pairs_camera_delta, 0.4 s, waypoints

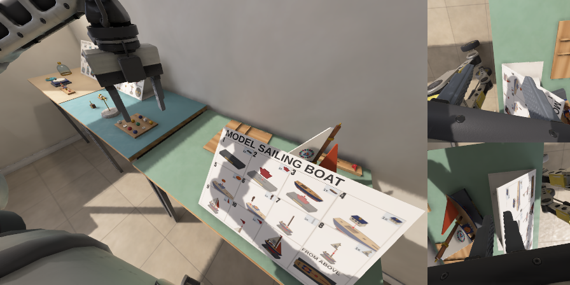R 352 47 201, 0 72 69, -48 61 -64, 15. L -159 -75 328, 0 73 69, 79 -42 44, 69. Base. Head 19 44. Camera 1345, 0 -72 -69

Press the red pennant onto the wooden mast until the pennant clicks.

R: position x=+0 y=+0 z=-1 rotation rx=+0.1 ry=+0.0 rz=+0.0 | L: position x=+0 y=+0 z=-1 | base forward=+0 left=+0 turn_left=+13.0 | head pan=-0.1 tilt=+0.0
